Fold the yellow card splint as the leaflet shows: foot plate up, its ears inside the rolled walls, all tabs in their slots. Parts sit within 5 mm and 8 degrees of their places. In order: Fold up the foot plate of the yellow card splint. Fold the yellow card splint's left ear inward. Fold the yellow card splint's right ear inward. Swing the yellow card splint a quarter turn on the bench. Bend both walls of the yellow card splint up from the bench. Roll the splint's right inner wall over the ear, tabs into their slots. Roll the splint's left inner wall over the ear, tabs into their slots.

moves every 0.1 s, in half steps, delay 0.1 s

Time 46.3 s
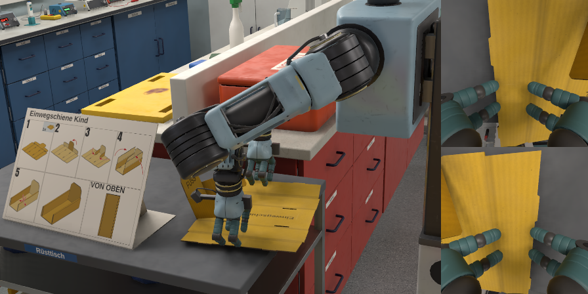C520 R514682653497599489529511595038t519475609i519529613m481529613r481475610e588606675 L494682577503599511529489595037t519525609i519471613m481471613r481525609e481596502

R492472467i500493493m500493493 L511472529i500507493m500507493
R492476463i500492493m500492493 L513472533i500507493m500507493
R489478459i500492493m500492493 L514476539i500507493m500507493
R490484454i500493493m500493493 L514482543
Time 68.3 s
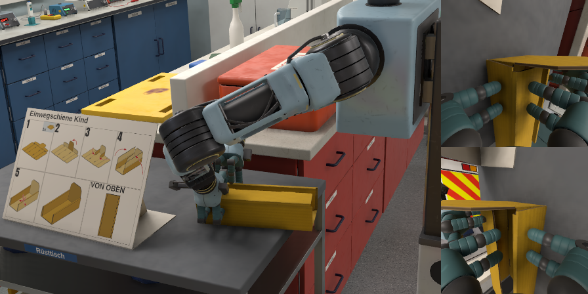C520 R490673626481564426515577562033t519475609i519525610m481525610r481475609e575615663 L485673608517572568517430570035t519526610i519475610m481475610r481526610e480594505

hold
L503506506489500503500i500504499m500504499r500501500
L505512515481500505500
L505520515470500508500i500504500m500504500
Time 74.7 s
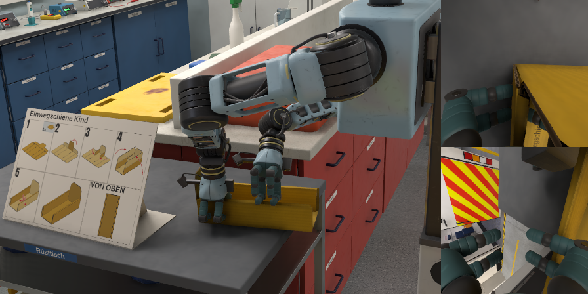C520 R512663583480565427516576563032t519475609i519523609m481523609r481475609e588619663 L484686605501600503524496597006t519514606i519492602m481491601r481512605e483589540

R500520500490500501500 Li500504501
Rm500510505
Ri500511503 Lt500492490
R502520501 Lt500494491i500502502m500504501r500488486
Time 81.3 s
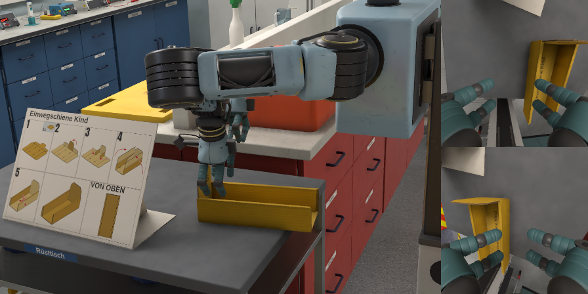C520 R497649647492595471524530592032t519476609i519524609m481525610r481476609e577596678 L488650583505598520525480595057t519536619i519463619m481463619r481537619e475567502

L499500497
hold
hold
hold
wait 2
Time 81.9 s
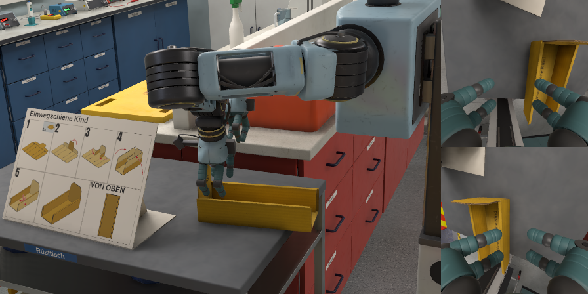C520 R497649647492595471524530592032t519476609i519524609m481525610r481476609e577597678 L487650583505598520525480595057t519536619i519463619m481463619r481537619e475567502

hold
hold
hold
hold
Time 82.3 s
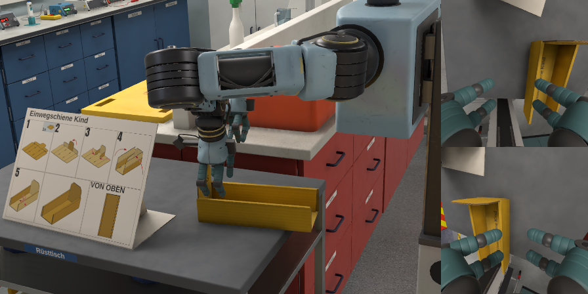C520 R497649647492595471524530592032t519476609i519524609m481525610r481476609e577597678 L487650583505598520525480595057t519536619i519463619m481463619r481537619e475567502

done
